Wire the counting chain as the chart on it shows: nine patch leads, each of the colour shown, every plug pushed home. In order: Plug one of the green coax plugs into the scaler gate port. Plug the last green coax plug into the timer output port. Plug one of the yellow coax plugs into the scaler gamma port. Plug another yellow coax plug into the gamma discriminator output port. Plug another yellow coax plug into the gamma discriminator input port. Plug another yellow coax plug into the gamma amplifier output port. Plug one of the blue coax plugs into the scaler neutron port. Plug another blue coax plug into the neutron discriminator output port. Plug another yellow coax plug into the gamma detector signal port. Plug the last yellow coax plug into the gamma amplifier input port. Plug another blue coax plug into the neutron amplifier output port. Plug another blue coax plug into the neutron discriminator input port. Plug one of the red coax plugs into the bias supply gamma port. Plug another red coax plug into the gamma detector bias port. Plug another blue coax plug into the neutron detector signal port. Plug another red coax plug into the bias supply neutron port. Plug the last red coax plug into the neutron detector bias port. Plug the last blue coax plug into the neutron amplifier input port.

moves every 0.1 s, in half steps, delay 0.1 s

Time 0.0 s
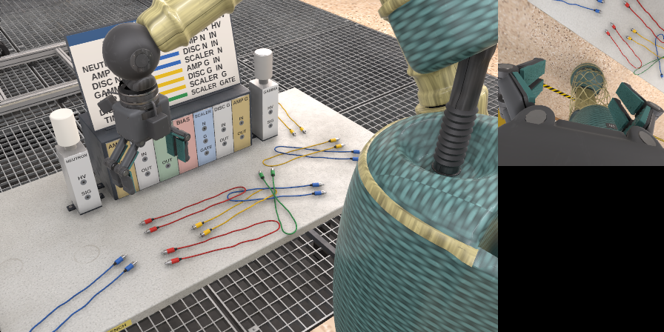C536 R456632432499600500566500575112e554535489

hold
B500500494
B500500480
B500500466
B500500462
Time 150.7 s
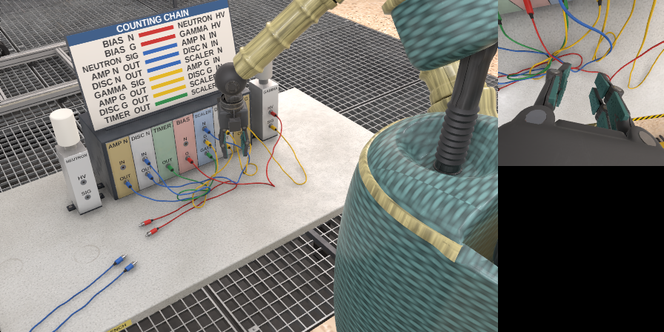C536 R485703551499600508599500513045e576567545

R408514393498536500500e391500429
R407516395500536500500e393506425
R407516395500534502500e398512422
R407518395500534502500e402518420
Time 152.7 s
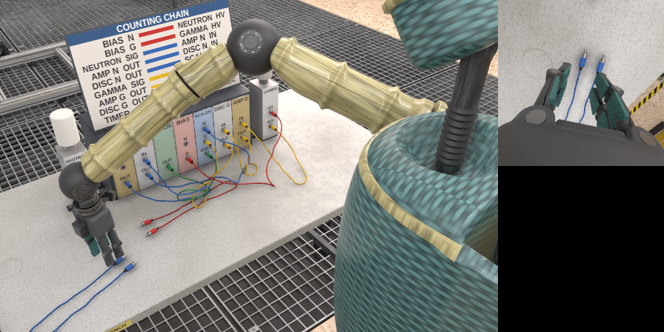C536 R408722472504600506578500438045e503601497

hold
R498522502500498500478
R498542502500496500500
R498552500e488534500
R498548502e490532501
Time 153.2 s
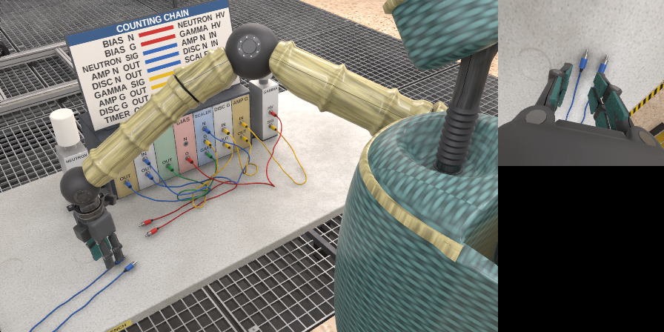C536 R408727472505600506579500439031e502604497

R500536500e492524499
R500520500e496512499
Re498506500
hold
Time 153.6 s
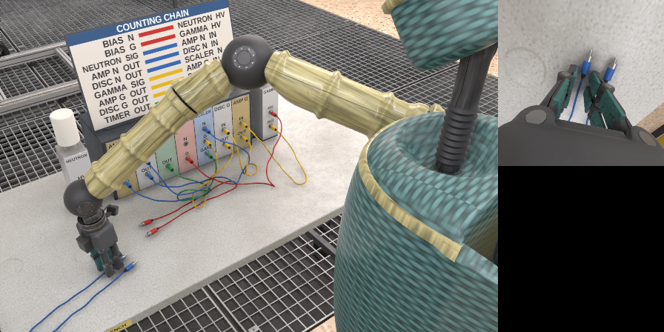C536 R407735472504600506579500439023e500610497

hold
R500506500500498500490
R500506500502498500490
R500506500502500498490
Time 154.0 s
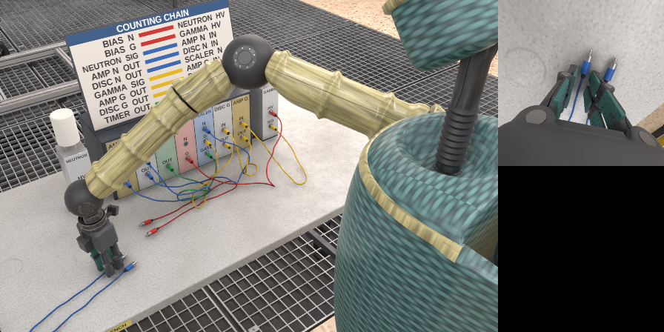C536 R407735472504600506580501440021e500609497

R500504498500500498494
hold
hold
hold
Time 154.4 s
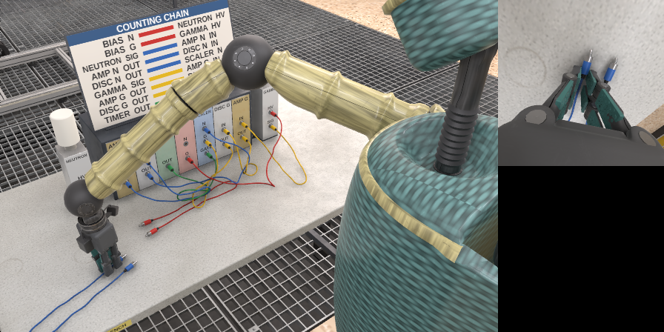C536 R407735472504600506580501440012e500610497

hold
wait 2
R502492500
R500474502500498500500
R496446514500480500500
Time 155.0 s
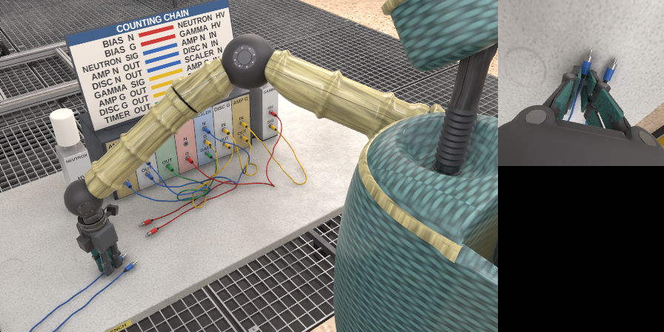C536 R407734472504600506580500440012e500609497

R494426529500460500500e524470533
R489436553500440500500e525488552
R482462570500426500500e522512560
R475484577498420500500e518528559
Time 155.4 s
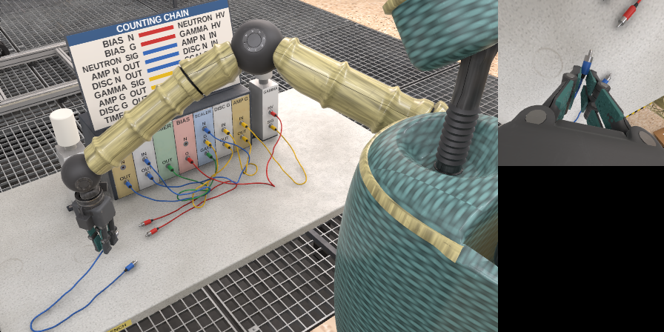C536 R406721481501600508596501472012e505604503

R473494577500420500500e515536554
R476502575500424500500e512542548
R474508571500430500500e509548542
R471512567500440502500
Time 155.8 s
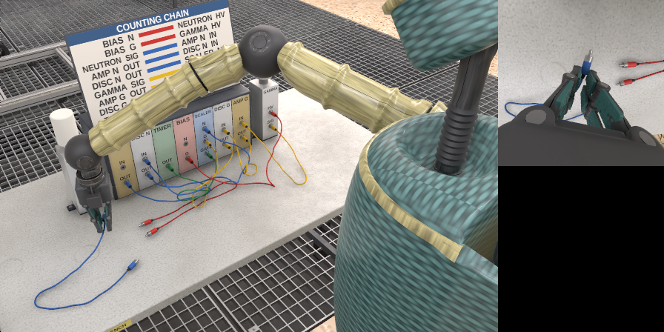C536 R400720498498600507595500530012e509611515

R472514559502454502500
R474510545502472500500
R477506533502486500500
R485506520
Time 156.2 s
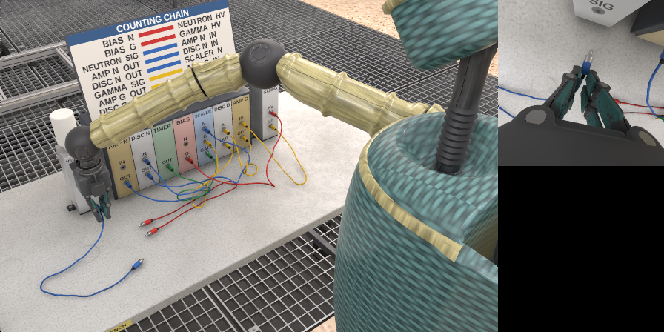C536 R395722510496600506582500557012e509621519

R493502509
R497498504
hold
R500500500
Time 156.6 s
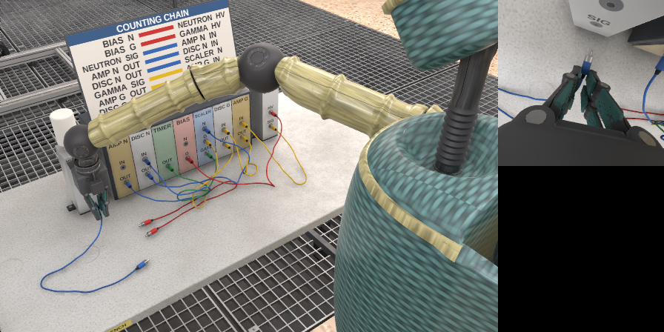C536 R393723512496600506582500558012e508623519

hold
hold
hold
R484500514e494522497
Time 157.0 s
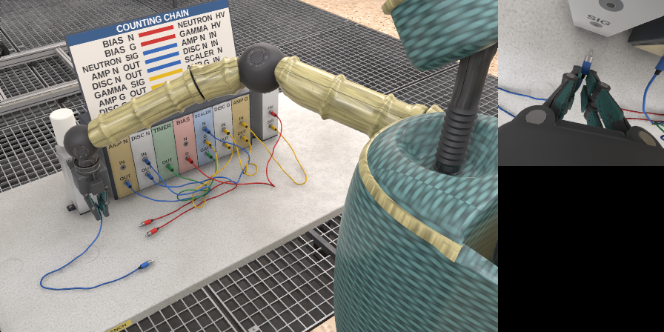C536 R393723512496600506582500557012e508623519

R470500528
R474504527
R486500516
R493498509
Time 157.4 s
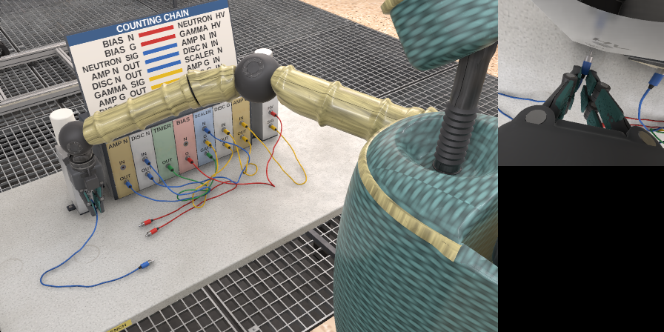C536 R388723517496600506582500557012e506629517

R493498509
R490500511
R490500513
R490500513
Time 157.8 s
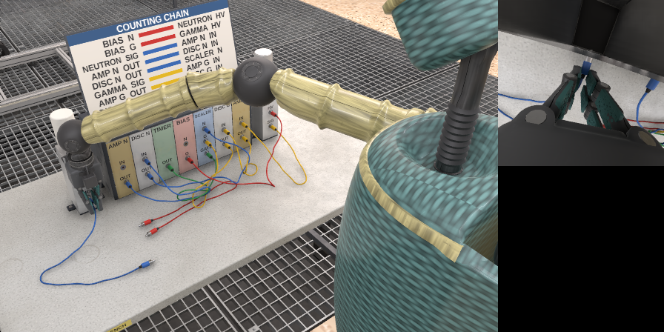C536 R387723518496600506582500557012e504630515

R490500515
hold
hold
R497498504
